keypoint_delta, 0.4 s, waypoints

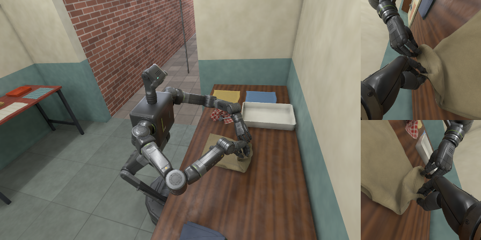R 246 877 803, 42 90 -9, 42 -10 90, 1, tips 13 40 124, 22 56 126, 4 57 126, -13 49 121, -27 52 109. L 289 878 914, 39 90 -18, 20 11 97, 0, tips 17 -45 122, 30 -55 125, 3 -54 125, -12 -49 122, -27 -51 109. Base. Camera 986, -8 58 81, 99 13 0

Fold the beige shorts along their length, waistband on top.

R500500500502500504498501495t504515495i498489496m500494498r500500500l500500500 L500500499500501501500501501t502473485i490517492m501509496r500500500l500500500 B388500500
